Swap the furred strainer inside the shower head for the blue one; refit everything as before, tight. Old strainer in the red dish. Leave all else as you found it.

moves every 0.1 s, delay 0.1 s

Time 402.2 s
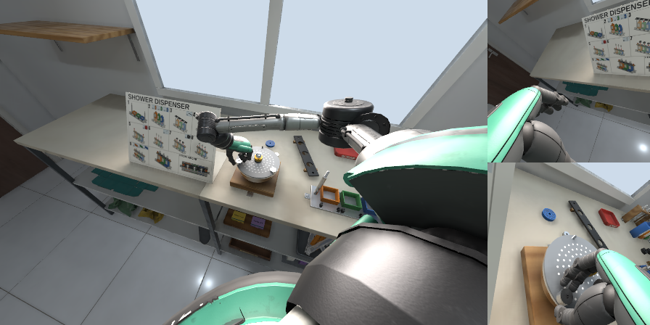C546 R502608357500600500584500554024t515528625i524566625m506566625r490540566l479539560e563549329 L415539280499600500553500415096t515512623i521394624m504394625r487393622l472396602e384529197 E468545

Rt500504500i500495500m500495500
Rt500505500i500494500m501500500
Rt500500499i500494500m500501500
Rt500502499i499499499m500498499
Rt501510497i499496498m500493498r500501499l500500499
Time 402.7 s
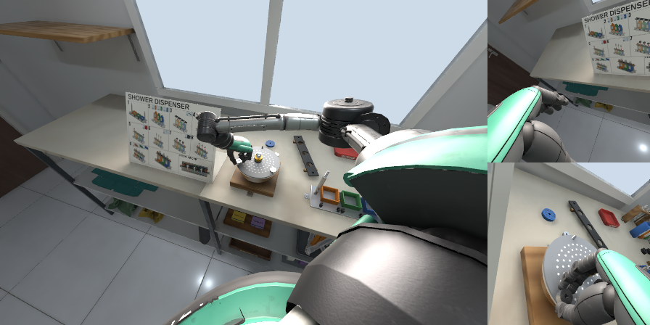C546 R502608357500600500584500554016t515531625i525560626m506564626r490540566l479539560e563549329 L415539280499600500553500415096t515512623i521394624m504394625r487393622l472396602e384529197 E468545

Rt501516496i498494498m500491497r500500497l500500497
R500500500500495500500i499493498l501500497
R500500500500486500500r500500497
R500500500500472500500r500500497l501501497
R500500499500457500500t501515495m499492497
R500500499500447500500r500500497l500500498e542483491
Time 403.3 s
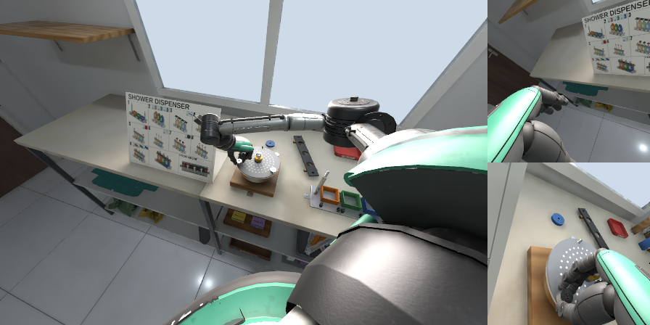C546 R502608357500600500572500569013t515533625i524559625m507563625r491540562l480539556e567548329 L415539280499600500553500415096t515512623i521394624m504394625r487393622l472396602e384529197 E468545

R500500499500443500500t501516495r499500497l500500498
R500500499500443500500t501518494i498492497m500491496l500500498
R501500499500443500500t502519493i498491497m500490496r500501497l500501498
R501500499500444501500t502520493r500501498
R501500499499445501500l500501499
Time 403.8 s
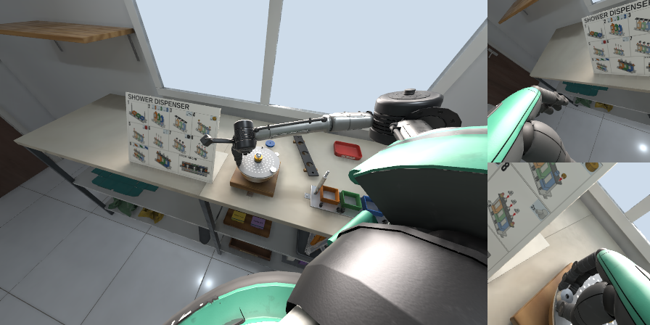C546 R502608357501600500485500599013t515533624i524559625m506562625r490540558l479540553e589541321 L415539280499600500553500415096t515512623i521394624m504394625r487393622l472396602e384529197 E468545

R501500499499449501500t501519493r500501499
R501500499500454501500
R500500500500458501500
R500499500500460500500m500489495r499501499l500501499
R500499501500461500500
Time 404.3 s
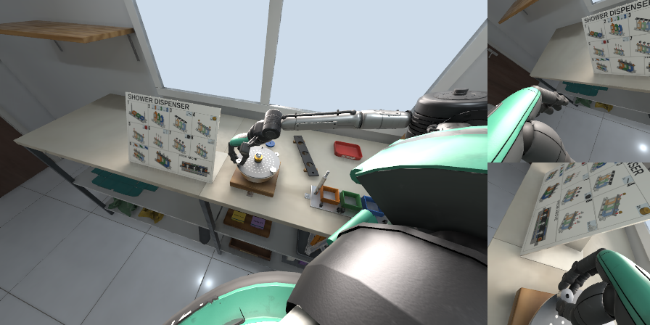C546 R502608356500600500415500553012t516534624i524559625m506563625r490541557l479541552e599537314 L415539280499600500553500415096t515512623i521394624m504394625r487393622l472396602e384529197 E468545

R501500501500461500500e489499509
R501500501500459500500
R501500501500454500500
R501500500500448500500
R500500500500444499500t499519493m500490496r500501500
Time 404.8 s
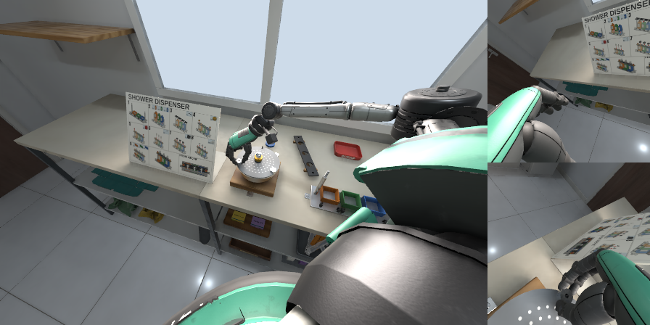C546 R503608357500600500401500485012t516533624i524559625m506562625r490542556l478542551e593538319 L415539280499600500553500415096t515512623i521394624m504394625r487393622l472396602e384529197 E468545

R500500500500443499500e453507523
R500500500500442499500
R500500500500442499500
R500500500500456499500
R500499500500478498500
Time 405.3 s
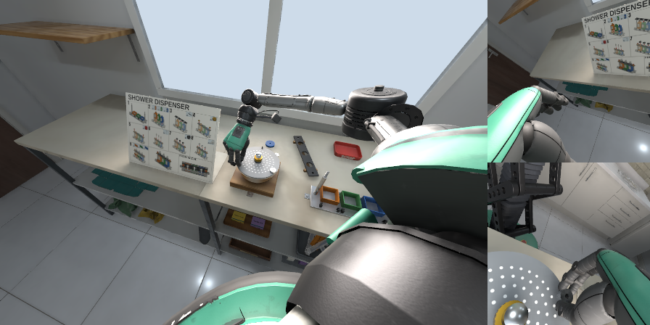C546 R503608357499600500465499406013t516533624i524559625m506562625r490543556l478542551e568543329 L415539281499600500553500415096t515512623i521394624m504394625r487393622l472396602e384529197 E468545

R500500499500493498500
hold
hold
R500500500500502500500t499514496i499494498m500493498
R500500499500505500500t500504499i500498499m500498499
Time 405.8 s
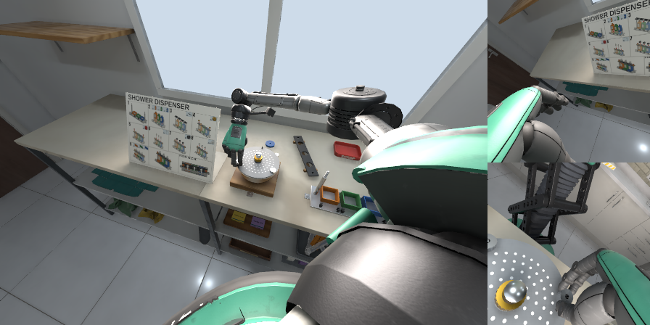C546 R503608357500600500476500403013t516533624i524559625m506562625r490543556l478542551e566543330 L415539281499600500553500415096t515512623i521394624m504394625r487393622l472396602e384529197 E468545

R500500499500511500500t500499500i500501500m500501500e509497499
R500500499500519500500t500499500i500502500m500501500
R500500500500534500500t500499500i500503500m500502500
R500500500501548500500t500499500i500503500m500503500
R501500499501555501500t501495499i500508500m500506500r500499502l500499501e549493481
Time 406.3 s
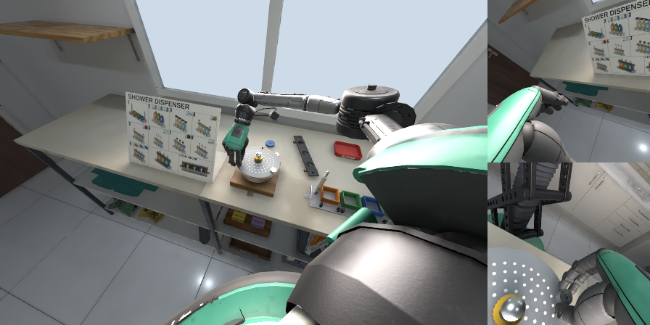C546 R503608357500600500450500413018t515530625i524561625m506563625r490543556l478542551e573542328 L415539280499600500553500415096t515512623i521394624m504394625r487393622l472396602e384529197 E468545

R501499499500556501500t500492499i499510500m500506500r500500504l500498504
R500499499500554502500t500494500i499507500r500499503l501497504
R500499499500552501500r500498506l501499505
R499499499501548501500t499500500r500499504
R499498500501543501500t500501500i500499500r500500503l500500503
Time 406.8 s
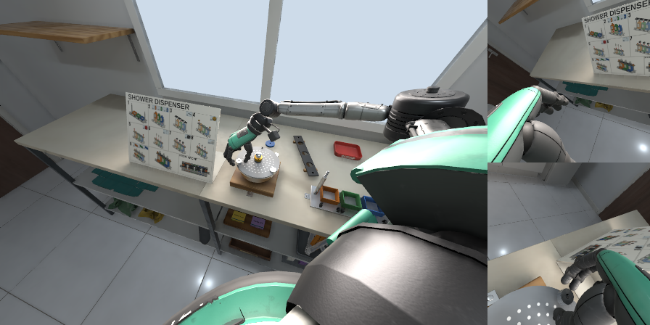C546 R503608356501600499401501489033t515522624i524571625m506570625r490541561l478539555e594538319 L415539281499600500553500415096t515512623i521394624m504394625r487393622l472396602e384529197 E468545

R499499499500539501500r500500502
R499500499500538501500r500500502l500500502
R498500499500539501500
R498500500500543500500r500500502l501500501
R499499501500547500500
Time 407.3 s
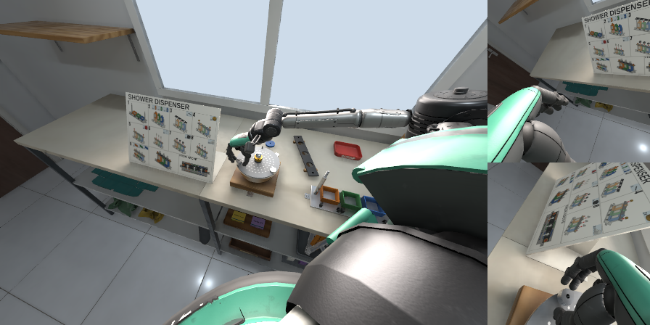C546 R502608356500600500417500556032t515523624i524570625m506570625r490541565l478539559e599537314 L415539280499600500553500415096t515512623i521394624m504394625r487393622l472396602e384529197 E468545

R499499501501552500500
R499499502501555500500
R499500502500557500500e461513523
R499500502500557500500
R500500502500557499500e450509522
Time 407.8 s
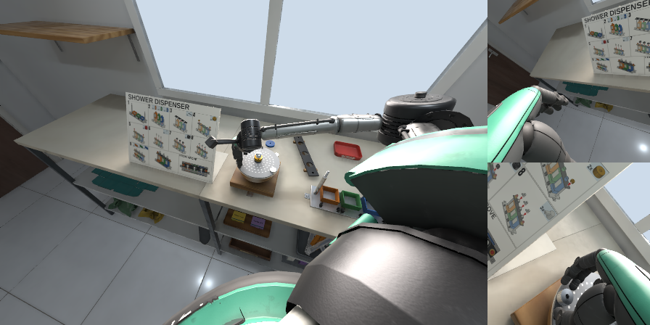C546 R502608357499600500492500600032t515523624i524570625m506570625r490541566l479539559e588542321 L415539280499600500553500415096t515512623i521394624m504394625r487393622l472396602e384529197 E468545

R500500501500557498500
R501500501500557498500
R501500500499552499500e459513507
R501500499499533499500
hold
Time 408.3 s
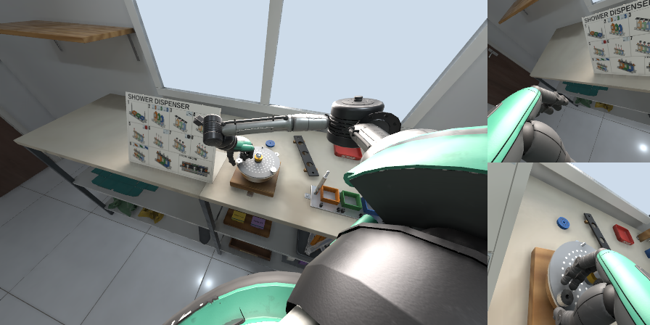C546 R502608357499600501577500564032t515523624i524570625m506570625r490541566l479539559e566548329 L415539280499600500553500415096t515512623i521394624m504394625r487393622l472396602e384529197 E468545

R501500499500502499500
R500499500
R500500500500500500500
Rt500505500i500495500m500495500
R500500500
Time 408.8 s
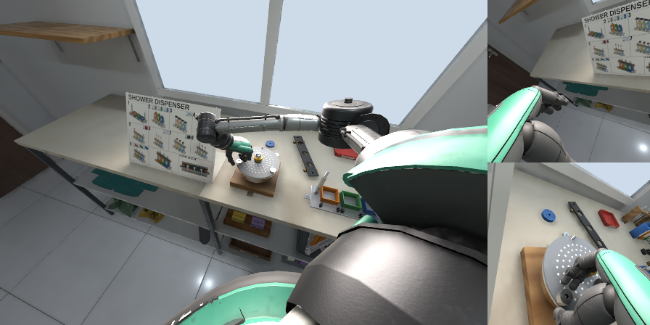C546 R502608357500600500584499554030t515524624i524569625m506569625r490541566l479539559e563549329 L415539281499600500553500415096t515512623i521394624m504394625r487393622l472396602e384529197 E468545

Rt500505500i500495500m500495500
Rt500504500i500495500m500495500
Rt500504500i500495500m500495500
Rt500504500i500495500m500495500
Rt500504500i500495500m500500499
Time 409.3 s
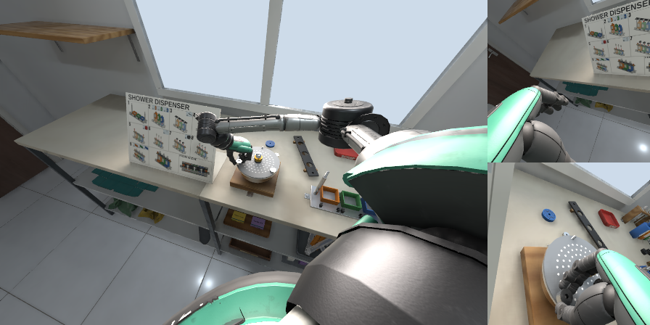C546 R502608357500600500584499554016t515531625i524561626m506563626r490541566l479539559e563549329 L415539281499600500553500415096t515512623i521394624m504394625r487393622l472396602e384529197 E468545

Rt500501500i500499500m500498499
Rt500508497i499496498m500494497r500500498l500500499
Rt501515495i499493497m500491497r500500497l500500497
Rr500500497
Rt501513496r500500497l501500497
R500499500500495500500m499492497r500500497
R499499500500487500500r500500497l501501498
R500499500500472500500r500500497l500501498
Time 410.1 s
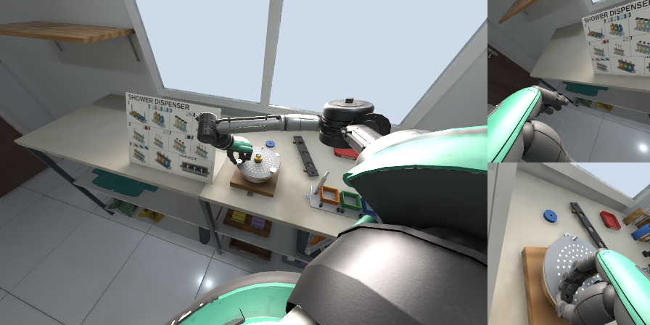C546 R502608357500600500581500558013t516533624i524559625m506562625r490540561l479539555e564549329 L415539281499600500553500415096t515512623i521394624m504394625r487393622l472396602e384529197 E468545

R500500499500457500500
R500499499500447500500r500501497l500500498e543484491
R500499498499444500500
R500499498499443500500t500515495i498493498m500492497r500501498l500501498
R500499498500443500500t500517494i498492497m500491496
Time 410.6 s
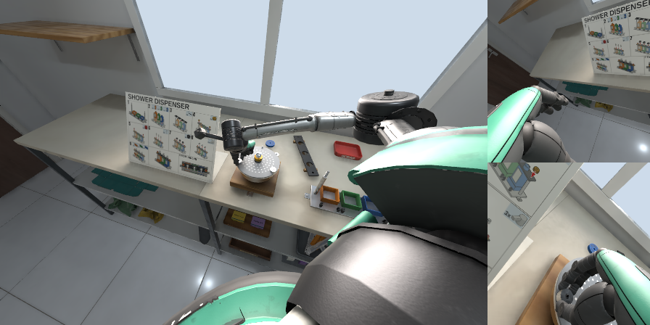C546 R502608357501600500515500599013t516533624i524559625m506562625r490541558l479540552e580543326 L415539280499600500553500415096t515512623i521394624m504394625r487393622l472396602e384529197 E468545

R501500498500444501500t501519494i498491497m500490496r499501499
R501500498499445501500l500501499
R501500499499448501500r500501499
R501500499500454501500t500517494r500501499e514490490
R501500500500458501500
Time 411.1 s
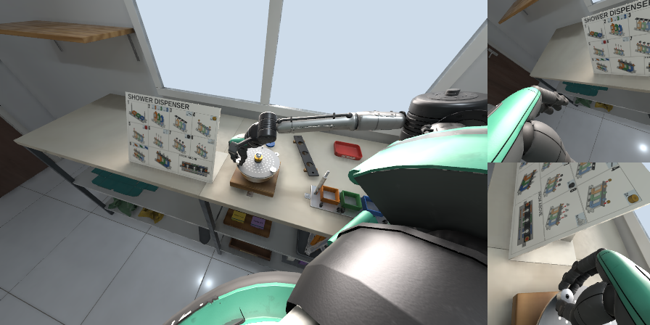C546 R502608356501600500429500570012t516533624i524559625m506562625r490542556l478542551e598538315 L415539280499600500553500415096t515512623i521394624m504394625r487393622l472396602e384529197 E468545

R501500500500461500500
R501500501500462500500
R501500501500461500500
R501500501500459500500
R501500501500454499500
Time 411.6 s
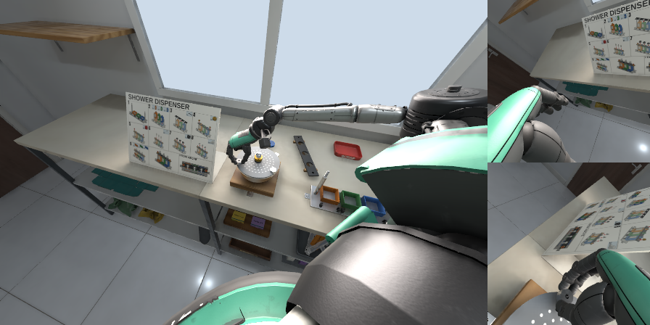C546 R503608356500600500400500509013t516533624i524559625m506562625r490543556l478542551e597537316 L415539280499600500553500415096t515512623i521394624m504394625r487393622l472396602e384529197 E468545

R501500501500448499500
R501500501499444499500
R500500501499442499500e454507522
R500500501499442499500
R500500500500442499500
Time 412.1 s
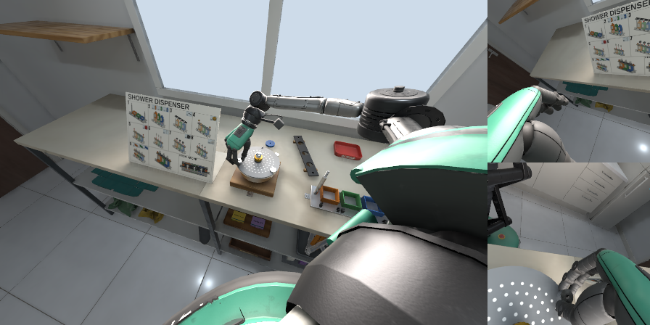C546 R503608357499600500432499426013t516533624i524559625m506562625r490543556l478542551e582541325 L415539280499600500553500415096t515512623i521394624m504394625r487393622l472396602e384529197 E468545

R500498500500456499500
R500494500500477498500
R500491500e493493502
R501489500
R501491499t499512496i499494498m500493497
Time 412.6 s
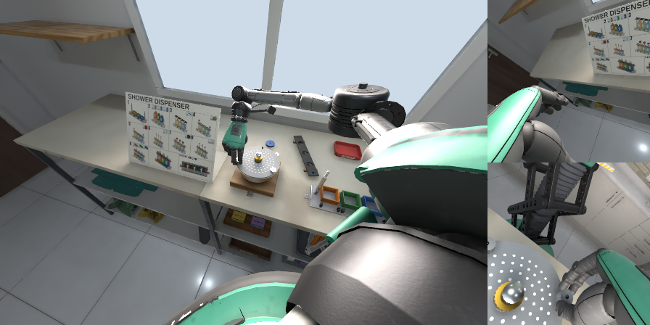C546 R503606357500600500476500403013t516533624i524559625m506562625r490543556l478542551e567542330 L415539280499600500553500415096t515512623i521394624m504394625r487393622l472396602e384529197 E468545

hold
R500499500i499495498
hold
hold
hold
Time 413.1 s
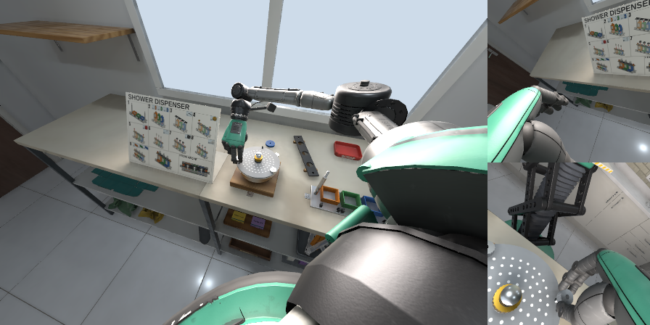C546 R503604357500600500476500403013t515532624i524559625m507562626r490543556l478542551e567540330 L415539280499600500553500415096t515512623i521394624m504394625r487393622l472396602e384529197 E468545

hold
R501499500
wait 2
R501498500500502500500
R505490502500508500500
R510480505500515501500
R516477508500520501500
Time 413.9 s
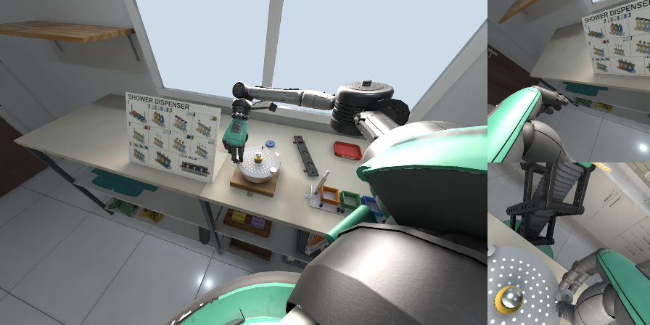C546 R504603357501600500472500404013t515532624i524559625m507562626r490543556l478542551e569540330 L415539280499600500553500415096t515512623i521394624m504394625r487393622l472396602e384529197 E468545

R521480510500521500500
R524486512500521500500
R526491514500520500500
R527497514500520500500t501513496m499492497
R527499514500520500500
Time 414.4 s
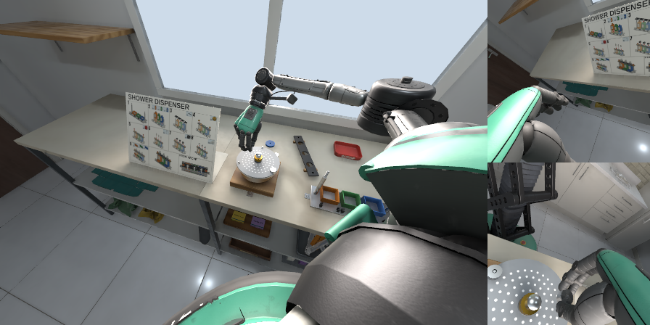C546 R514594362500600500440500420013t515532624i524559625m507562626r490543556l478542551e582537325 L415539280499600500553500415096t515512623i521394624m504394625r487393622l472396602e384529197 E468545

R528500514500521500500
R528500514500521500500
R528502514500520500500
R527503514500520500500
R527505514500520500500
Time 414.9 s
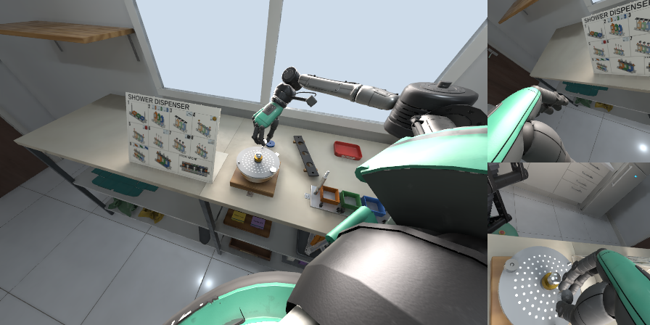C546 R528594370500600500416500446013t515532624i524559625m506562626r490543556l478542551e593536319 L415539280499600500553500415096t515512623i521394624m504394625r487393622l472396602e384529197 E468545

R527506514501520500500
R527508514501520500500
R527509513501521500500
R525512513500521500500
R523515512500520500500
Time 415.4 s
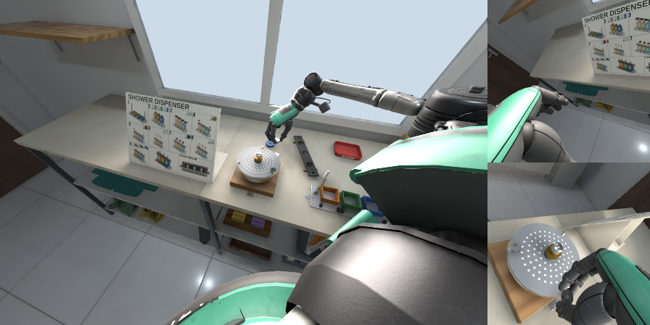C546 R541598377500600500402500479013t515532624i524559625m506562626r490543556l478542551e601536313 L415539280499600500553500415096t515512623i521394624m504394625r487393622l472396602e384529197 E468545

R521520510500520500500
R520522509501520500500
R517524508501520500500t501514495
R516524508501520500500t501513496
R515525507501520500500t501514495
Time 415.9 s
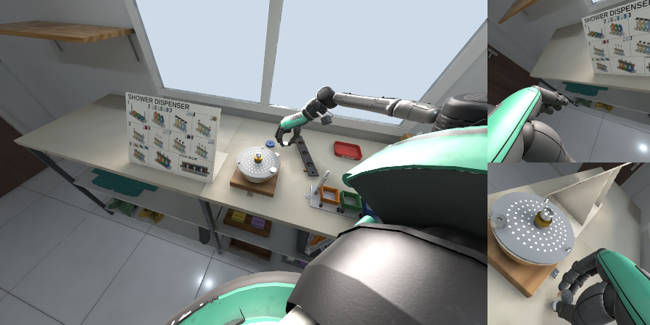C546 R552608382500600500401500514013t515533624i524559625m506562626r490543556l478542551e606536308 L415539280499600500553500415096t515512623i521394624m504394625r487393622l472396602e384529197 E468545

R515525508501520500500t501516495i499493498m500491496
R513526506500520500500t501518494i498492498m500490496
R510525505500521500500i498492497m500489495
R505524502501521500500
R502522500501520500500
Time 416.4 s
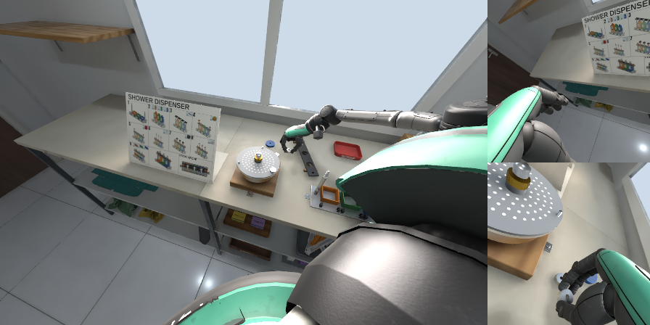C546 R558621386500600499413500548013t516533624i523559625m506562626r490543556l478542551e607537306 L415539280499600500553500415096t515512623i521394624m504394625r487393622l472396602e384529197 E468545

R500519500501520500500
R500517500501520500500
R499515499500520500500
R499513499500519500500t501516495i499494498m500491496
R499507500500512501500t501513496i499495499m500492497
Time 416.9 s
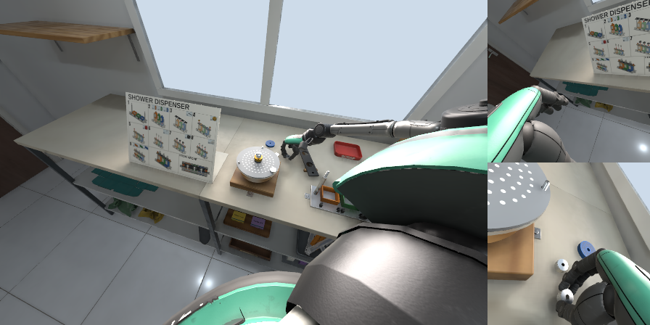C546 R559631386500600500435500576013t516533624i523559625m506562625r490543556l478542551e608538305 L415539280499600500553500415096t515512623i521394624m504394625r487393622l472396602e384529197 E468545

hold
R500501500500501500500
hold
Rt500514496i499494498
Rt501516494i499493497m499491496
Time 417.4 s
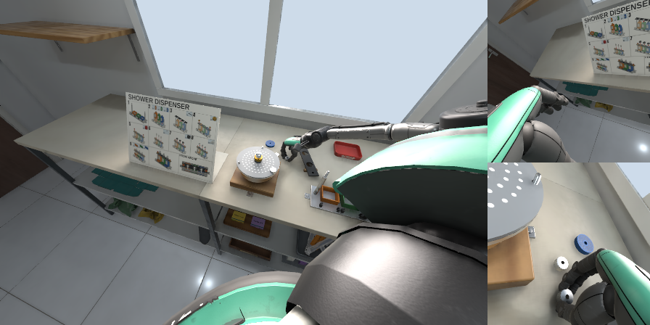C546 R559633386500600500444499583013t516533624i523559625m507562625r490543556l478542551e608538306 L415539281499600500553500415096t515512623i521394624m504394625r487393622l472396602e384529197 E468545

Rt500508498i499497499m500495498
R500499499t501500500i500501500m501500500
Rt500499500m500501500
Rt500499500i500502500m500502500
R501496500t500498500i500502500m500502500
R501489500t500498500i500503500m500503500
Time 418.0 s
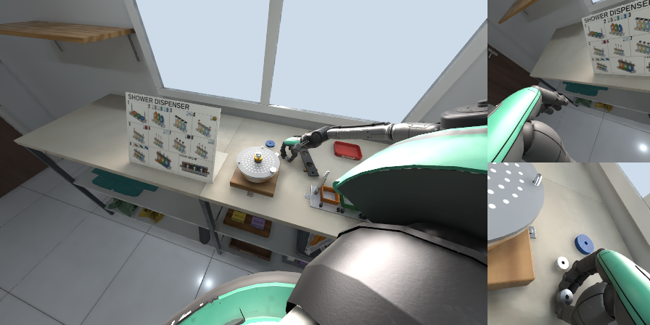C546 R559633386500600500444500583017t516530624i524561625m507564626r490543556l478542551e608538305 L415539280499600500553500415096t515512623i521394624m504394625r487393622l472396602e384529197 E468545

R499478499500504500500t500492500i500510500m500507500r500499504l500498503
R496465496500512500500
R493456491500518500500t499495500r500497504l501498506
R490455484500521500500r500499505l501500504
R486458479500521501500r500499505l501500502
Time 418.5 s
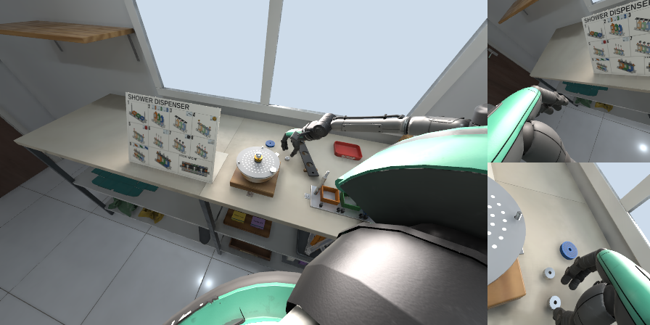C546 R557618383500600500459500591034t515523624i524571625m507571626r490540560l478540555e612533300 L415539280499600500553500415096t515512623i521394624m504394625r487393622l472396602e384529197 E468545

R484460477500521501500r500500504l500500502
R482465474499521500500
R479473469499521500500r500500502l500500502
R476483463499520500500r500500501
R474493460499520500500
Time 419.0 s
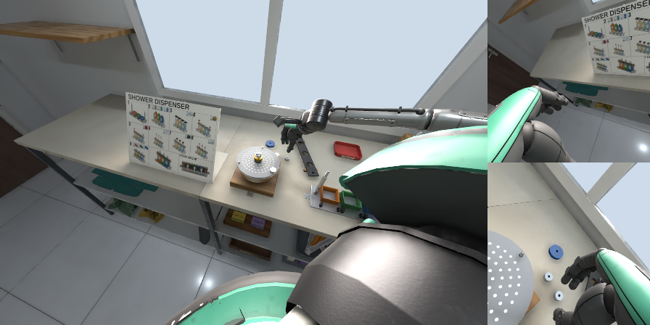C546 R549600370500600501494499600034t515522624i524571625m507571626r490540566l478540559e616529294 L415539280499600500553500415096t515512623i521394624m504394625r487393622l472396602e384529197 E468545

R473500458499520500500l501499501
R472503458499520500500
R475507463499520500500
R481514471498521500500
R488521481498521500500
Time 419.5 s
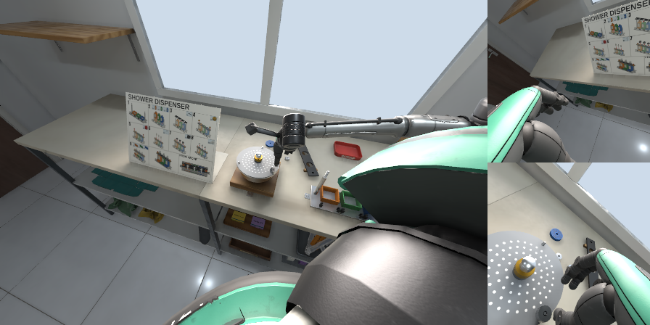C546 R536600351500600502529498596034t515522624i524571625m507571626r490540566l479539560e611533302 L415539280499600500553500415096t515512623i521394624m504394625r487393622l472396602e384529197 E468545

R494523491499520500500
R498519497499516500500
hold
hold
R500500499500500500500
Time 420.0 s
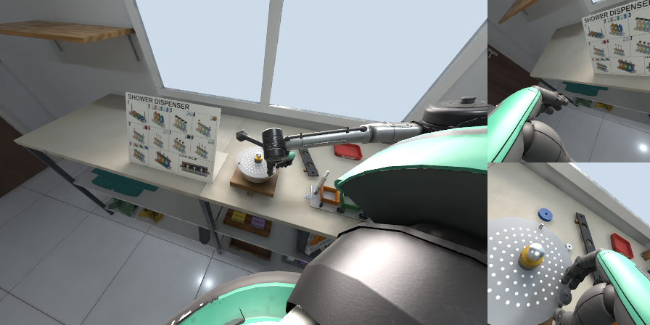C546 R534608347500600500553500585034t515522624i524571625m507571626r490540566l479539560e603539311 L415539280499600500553500415096t515512623i521394624m504394625r487393622l472396602e384529197 E468545

hold
R500500500
hold
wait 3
R500500501
hold
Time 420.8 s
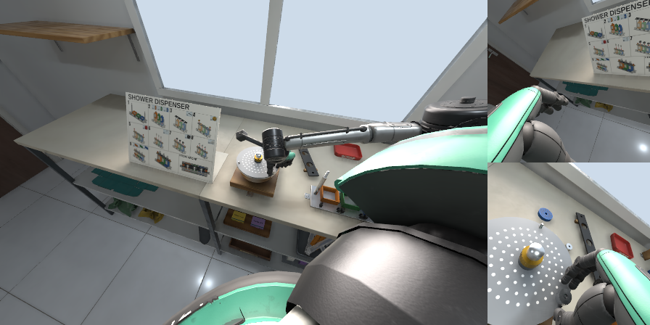C546 R534608347500600500553500585034t515522624i524571625m507571626r490540566l479539560e603539311 L415539280499600500553500415096t515512623i521394624m504394625r487393622l472396602e384529197 E468545

hold
hold
hold
R500501499
hold
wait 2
